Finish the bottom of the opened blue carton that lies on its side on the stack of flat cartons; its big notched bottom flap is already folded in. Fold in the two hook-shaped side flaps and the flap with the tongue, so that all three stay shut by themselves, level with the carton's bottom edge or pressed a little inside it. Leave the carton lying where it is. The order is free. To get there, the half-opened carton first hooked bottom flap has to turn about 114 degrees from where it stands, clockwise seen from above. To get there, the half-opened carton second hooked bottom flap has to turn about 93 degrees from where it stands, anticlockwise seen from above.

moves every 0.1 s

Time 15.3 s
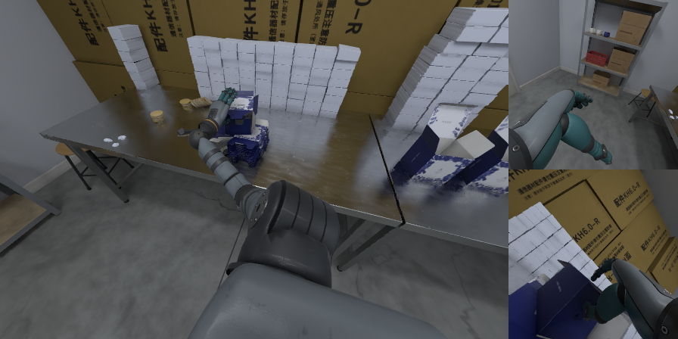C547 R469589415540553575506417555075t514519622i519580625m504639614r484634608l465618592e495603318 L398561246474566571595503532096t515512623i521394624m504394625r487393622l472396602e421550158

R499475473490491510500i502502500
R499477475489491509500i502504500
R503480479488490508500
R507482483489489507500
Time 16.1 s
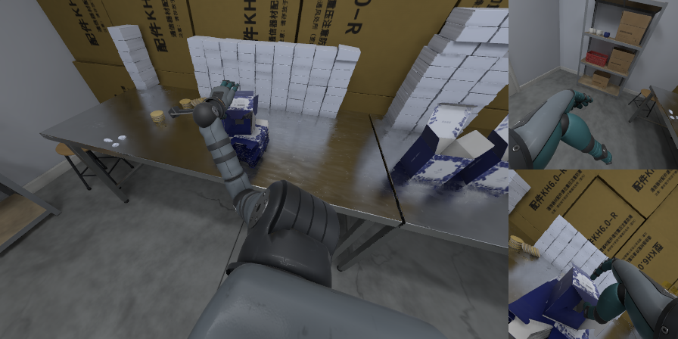C547 R469576401511576564505435576076t514519622i521581625m504639614r484634608l465618592e493604316 L398561246474566571595503532096t515512623i521394624m504394625r487393622l472396602e421550158

hold
hold
R506498498498496501500
R513495498495490502500
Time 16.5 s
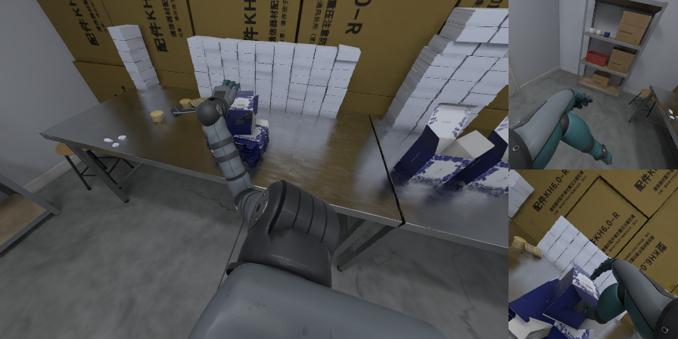C547 R471575401507578562502437578076t514519622i521581625m504639614r484634608l465618592e494604317 L398561246474566571595503532096t515512623i521394624m504394625r487393622l472396602e421550158

R518494499494486501500e518497510
R520496500494485500500
R521498503494485500500
R520498506494485500500
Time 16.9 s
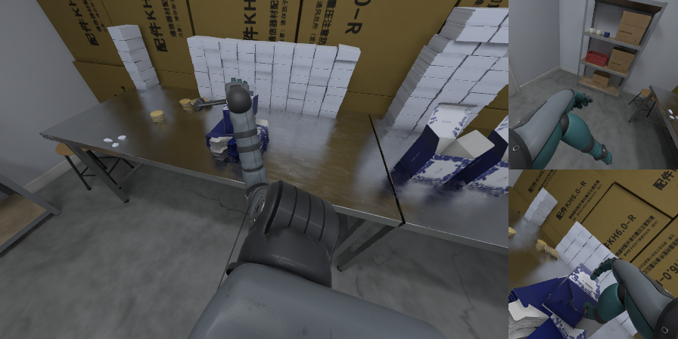C547 R479574402494584555483445582076t514519622i521581625m504639614r484634608l465618592e501602321 L398560246474566571595503532096t515512623i521394624m504394625r487393622l472396602e421550158

R521500509495485500500
R521502511496485499500
R521503512496485499500
R521503514496485499500
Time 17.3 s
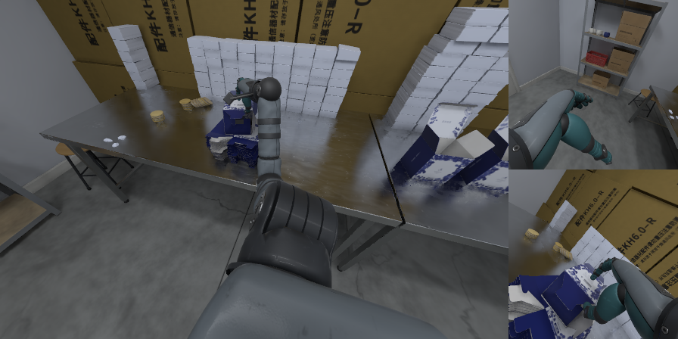C547 R487575407483587546464451579076t514519622i521581625m504639614r484634608l465618592e508597326 L398560246474566571595503532096t515512623i521394624m504394625r487393622l472396602e421550158

R520506516496484498500
R520508518496484498500
R518513517498487499500
R514520515499489500500
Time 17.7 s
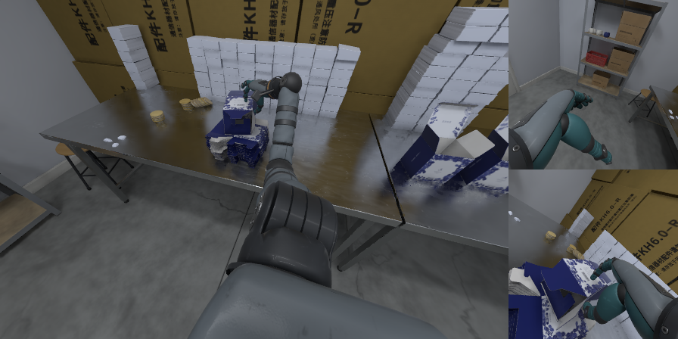C547 R494579414476590537447456572076t514519622i521581625m504639614r484634608l465618592e515589331 L397560246474566571595503532096t515512623i521394624m504394625r487393622l472396602e421550158

R509521509499493500500
R504517503
R501512499
R500507498500502500500
